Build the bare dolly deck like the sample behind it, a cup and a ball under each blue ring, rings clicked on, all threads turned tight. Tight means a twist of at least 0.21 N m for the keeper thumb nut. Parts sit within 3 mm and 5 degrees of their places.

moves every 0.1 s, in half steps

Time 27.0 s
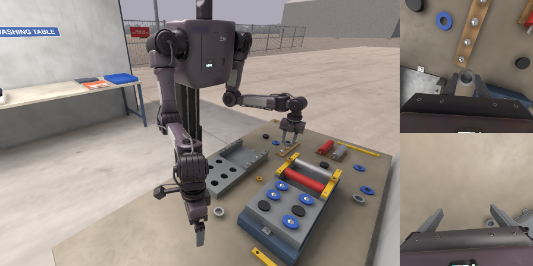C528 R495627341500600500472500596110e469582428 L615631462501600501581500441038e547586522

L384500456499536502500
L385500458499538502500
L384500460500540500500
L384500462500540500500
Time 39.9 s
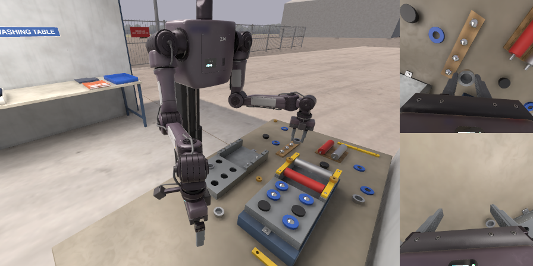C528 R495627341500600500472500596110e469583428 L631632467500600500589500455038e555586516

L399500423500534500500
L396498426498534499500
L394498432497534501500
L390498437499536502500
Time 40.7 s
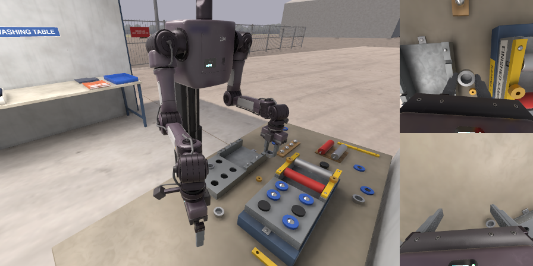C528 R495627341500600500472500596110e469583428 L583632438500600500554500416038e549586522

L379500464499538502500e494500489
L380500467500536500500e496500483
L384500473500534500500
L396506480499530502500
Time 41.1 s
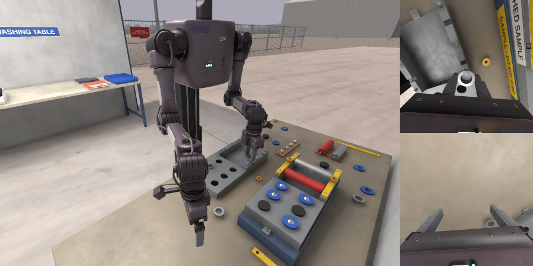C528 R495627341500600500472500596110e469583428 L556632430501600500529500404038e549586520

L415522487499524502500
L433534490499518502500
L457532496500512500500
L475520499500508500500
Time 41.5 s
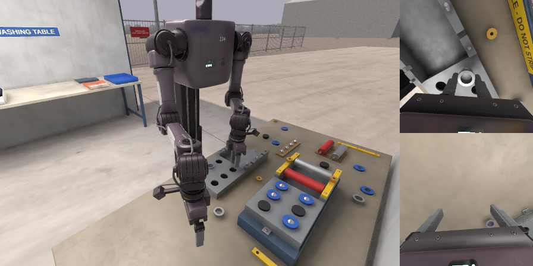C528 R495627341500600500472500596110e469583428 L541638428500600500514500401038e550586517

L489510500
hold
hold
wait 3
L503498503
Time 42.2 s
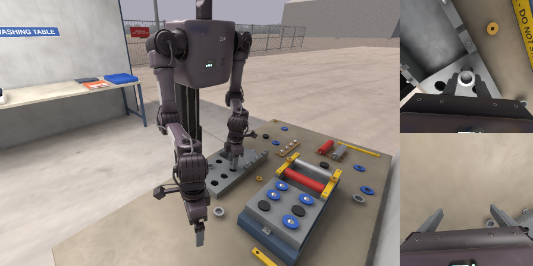C528 R495627341500600500472500596110e469583428 L539639427500600500513500401038e550586517

L505498504
hold
hold
hold
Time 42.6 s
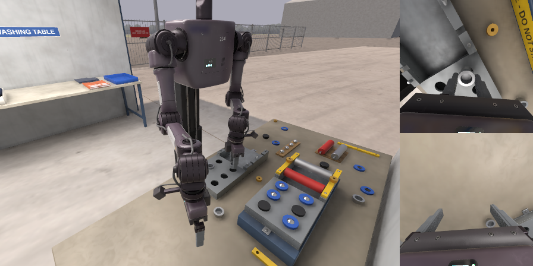C528 R495627341500600500472500596110e469583428 L540639428500600501513500401038e550586517

L500508500
L500518500497500501500
L502522501
L501524503
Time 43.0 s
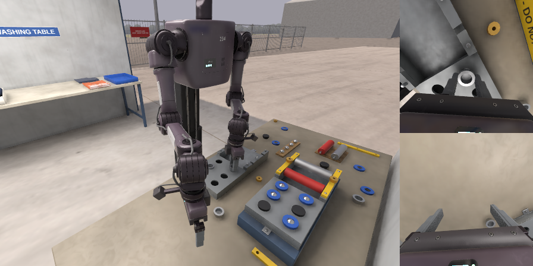C528 R495627341500600500472500596110e469583428 L540643427500600500513500401038e551586517

L501518503
L501510503
L499504502
hold
hold
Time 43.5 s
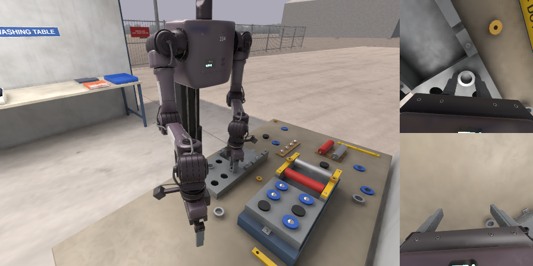C528 R495627341500600500472500596110e469583428 L540646427500600500513500401038e552586517

hold
L500500504500500500513
hold
hold
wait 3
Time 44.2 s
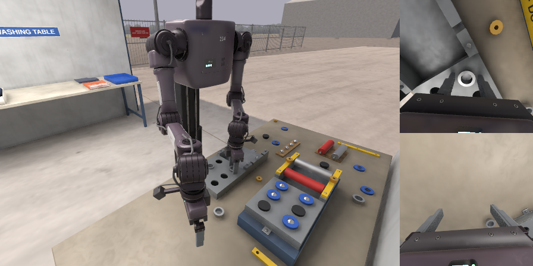C528 R495627341500600500472500596110e469583428 L540646427500600500513500401051e552586517

L501488503500500500489
L505468504
L520454514500494500500
L541450527500488500500
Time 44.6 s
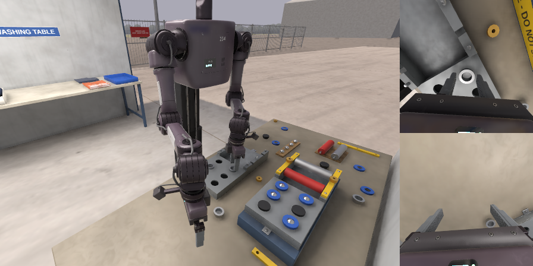C528 R495627341500600500472500596110e469583428 L542640428500600500514500401040e551586518

L569462543500478500500
L594482557500468500500
L608496565500462500500
L611498568500458500500e478494539
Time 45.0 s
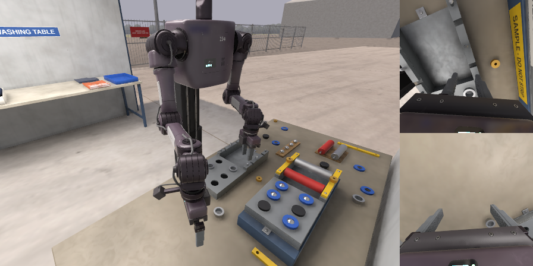C528 R495627341500600500472500596110e469583428 L560635439499600499536500407040e548586529

L613500569501454498500e474494528
L611500568501452498500
L611502566500450500500
L613504567500450500500
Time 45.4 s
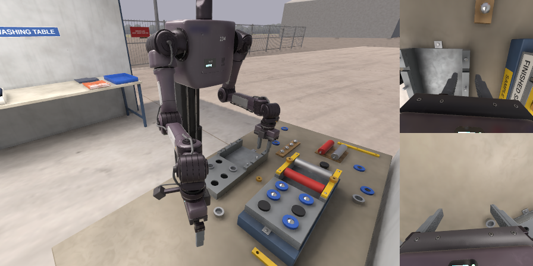C528 R495627341500600500472500596110e469583428 L585635454499600499566500425040e541584533

L613508567501450498500
L613516567501450498500
L610522563500452500500
L601524560500458500500
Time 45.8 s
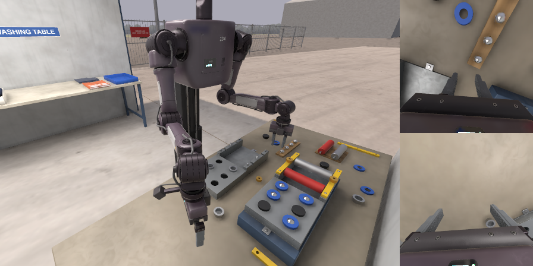C528 R495627341500600500472500596110e469583428 L610638469499600500589500455040e541585527

L588522550501466498500
L572518542501474498500
L553512530500482500500
L531508519500488500500
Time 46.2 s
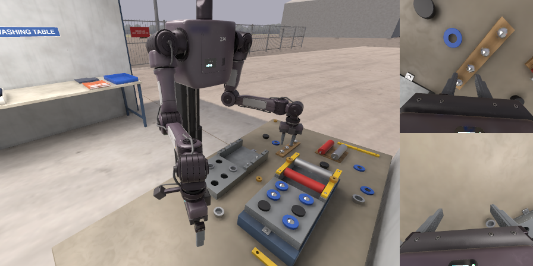C528 R495627341500600500472500596110e469583428 L626643478499600500597501474040e547586522

L516504509
L505500504501498498500
hold
hold
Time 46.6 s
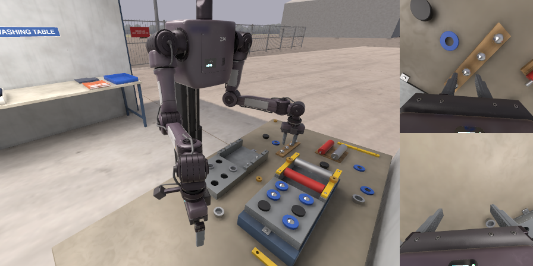C528 R495627341500600500472500596110e469583428 L628643479500600500597500477040e548586522

L499500502
hold
hold
hold
L497500501
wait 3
L501508503
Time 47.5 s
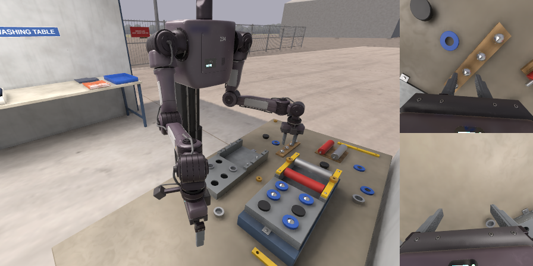C528 R495627341500600500472500596110e469583428 L628643479500600500597500477040e548586522

L502516505498500499500
L502524505
L499530504
L499524502
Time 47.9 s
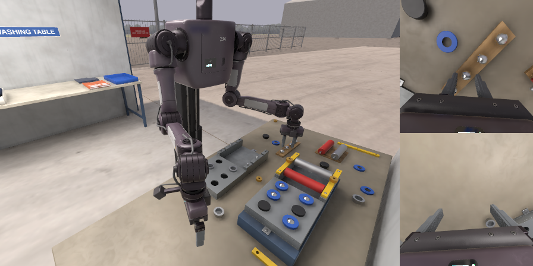C528 R495627341500600500472500596110e469583428 L628649480500600499597500477040e548586522

L499514502
L499506502
hold
hold
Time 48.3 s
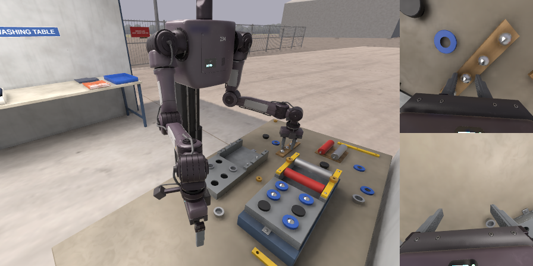C528 R495627341500600500472500596110e469583428 L628651480500600500597500477040e548586522

L499498502500500500473
hold
hold
hold
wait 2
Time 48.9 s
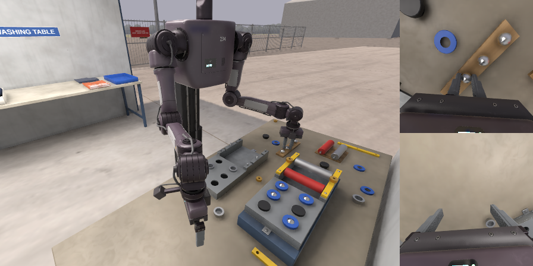C528 R495627341500600500472500596110e469583428 L628651480500600500597500477023e548586522

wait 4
L498498499
hold
hold
hold
L498480499
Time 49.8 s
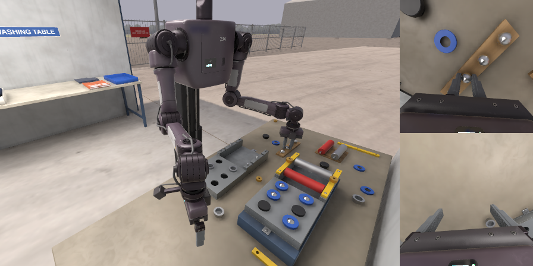C528 R495627341500600500472500596110e469583428 L628651480500600500597500477023e548586522

L494458493500504500500
L483436474500512500500
L470424451500518500500
L456434426500528500500
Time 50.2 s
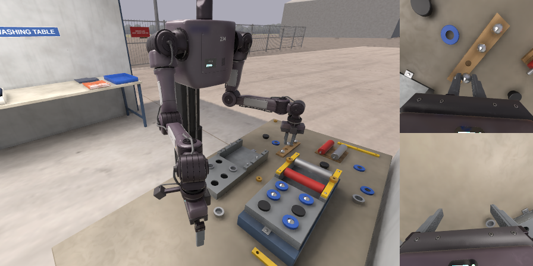C528 R495627342500600500472500596110e469583428 L626640475500600499596500471023e548586522

L441456410500536500500e511500483
L431478403500540500500
L423492402499540502500
L414498408499540502500
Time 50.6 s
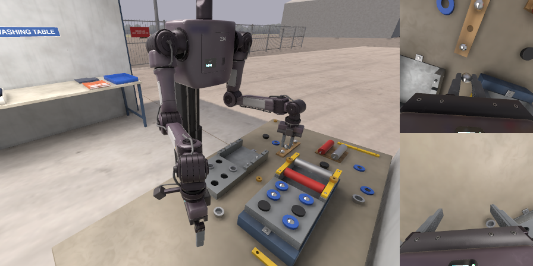C528 R495627341500600500472500596110e469583428 L610632453500600500582500443023e550586520

L407500415498540499500
L401500424498540499500
L396498431499540502500
L390498441499540502500
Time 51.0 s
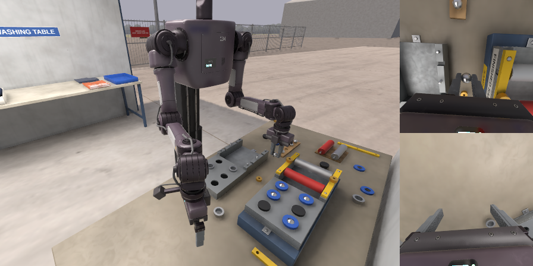C528 R495627341500600500472500596110e469583428 L589632435500600500561500421023e551586517

L384498451497540501500
L380500465497538501500
L376504476500538500500
L375508489500538500500
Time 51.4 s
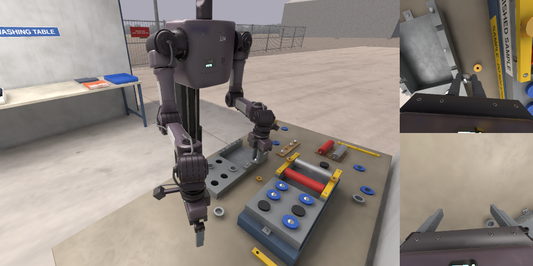C528 R495627341500600500472500596110e469583428 L566633427500600500539500408023e551586516

L376510498499538502500
L376512509499538502500
L375512517499538502500
L385510523499536502500
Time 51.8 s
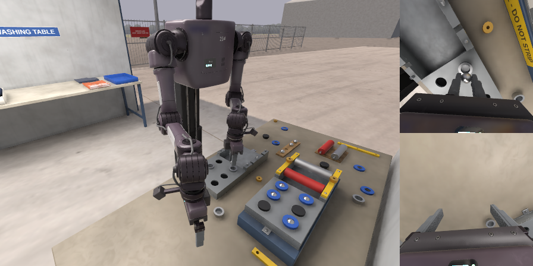C528 R495627341500600500472500596110e469583428 L538635426501600500510500401023e550586516

L397508526500532500500
L417506525500526500500
L438506520499520502500
L459502516499514502500
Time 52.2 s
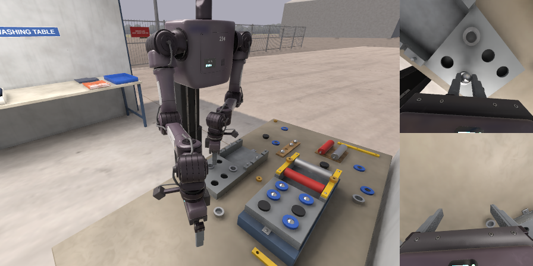C528 R495627341500600500472500596110e469582428 L516637431500600499486500401023e549586515

L474500511500508500500
L489500506500504500500
hold
hold
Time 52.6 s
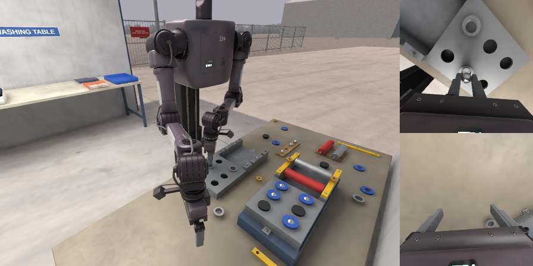C528 R495627341500600500472500596110e469582428 L513638432500600500482500402023e549586515

hold
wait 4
L501506503
L501516503
L501520503
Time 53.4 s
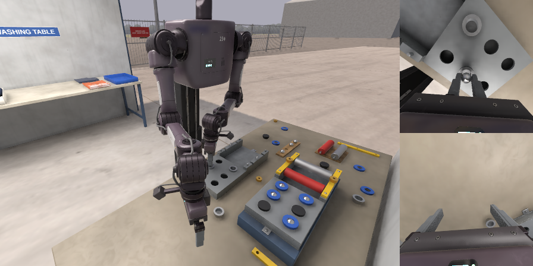C528 R495627341500600500472500596110e469583428 L513640432500600500482500402023e549586515

L501520503
L499516502
L499508504500500500511
L499502502
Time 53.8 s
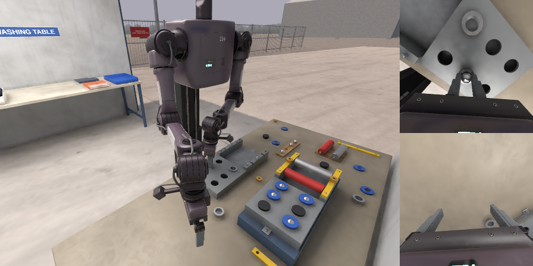C528 R495627341500600500472500596110e469583428 L513643432500600500482500402023e550586515

hold
hold
hold
hold
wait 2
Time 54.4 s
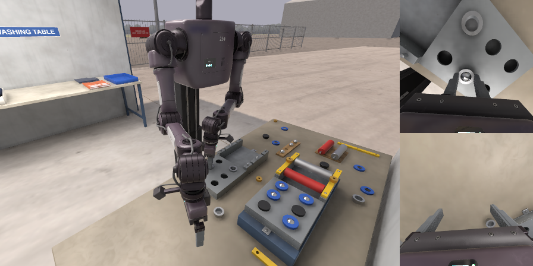C528 R495627341500600500472500596110e469582428 L513643432500600500482500402034e550586515

L504482506
L510466508500498500506
L528466516500492500500
L552474525500486500500e497500535
